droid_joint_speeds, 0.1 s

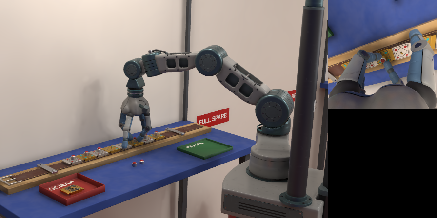R joints 72 -79 50 58 0 72 -2, 615 -101 51, 0 0 -100, 99 14 0, 15, tips 0 -16 157, 97 0 156, 0 18 157, -98 0 156. Torso joints 555. Base. Camera -378 1567 703, 45 -85 -27, -88 -47 2

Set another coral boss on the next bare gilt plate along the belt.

[-0.03, 0.01, -0.15, 0.01, 0.00, 0.14, 0.01, 0.79, 0.000, -0.089, 0.000, 0.120, 0.000, -0.070, 0.000, 0.069, 0.001, -0.134, 0.000, -0.072, 0.000, 0.000, 0.000, 0.00]
